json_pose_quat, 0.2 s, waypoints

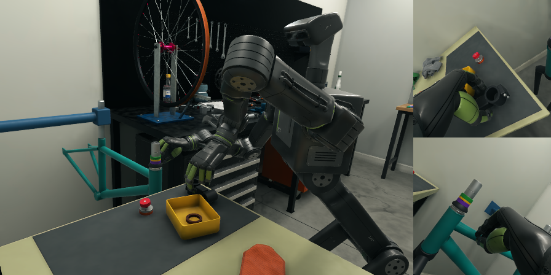R 526 -93 17, 62 36 -70, 61 33 72, 0, tips 14 41 124, 21 51 126, 4 50 125, -12 51 122, -28 53 109. L 377 133 39, 5 -4 -100, -75 -67 -1, 43, tips 15 -18 125, 24 -76 125, 6 -76 125, -10 -40 66, -21 -39 59. Base. Camera 414 896 414, -6 -96 -28, -100 4 6
{"right": {"position": [0.526, -0.093, 0.017], "rotation": [0.193, 0.469, 0.792, 0.339], "gripper": 0.000, "thumb": [0.014, 0.041, 0.124], "index": [0.021, 0.051, 0.126], "middle": [0.004, 0.050, 0.125], "ring": [-0.012, 0.051, 0.122], "little": [-0.028, 0.053, 0.109]}, "left": {"position": [0.377, 0.133, 0.039], "rotation": [0.007, 0.912, -0.409, 0.029], "gripper": 0.043, "thumb": [0.015, -0.018, 0.125], "index": [0.024, -0.076, 0.125], "middle": [0.006, -0.076, 0.125], "ring": [-0.010, -0.040, 0.066], "little": [-0.021, -0.039, 0.059]}, "base": [0.000, 0.000, 0.000]}

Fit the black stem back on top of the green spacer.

{"right": {"position": [0.526, -0.093, 0.018], "thumb": [0.015, 0.044, 0.123], "index": [0.021, 0.048, 0.125], "middle": [0.004, 0.049, 0.125], "little": [-0.028, 0.054, 0.109]}, "left": {"position": [0.376, 0.132, 0.027], "rotation": [0.007, 0.914, -0.405, 0.028]}}
